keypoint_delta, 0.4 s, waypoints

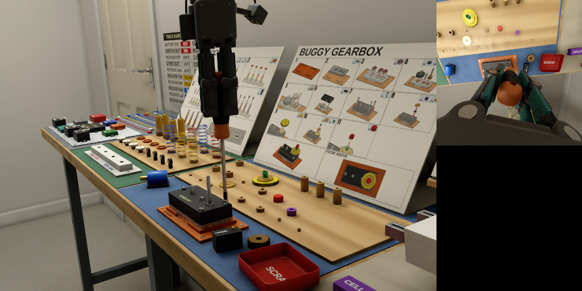R -6 94 664, 0 100 1, 12 1 -99, 30. Camera 291, -1 24 97, 100 6 0

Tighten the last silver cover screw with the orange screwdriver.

R501502501533501481467501520
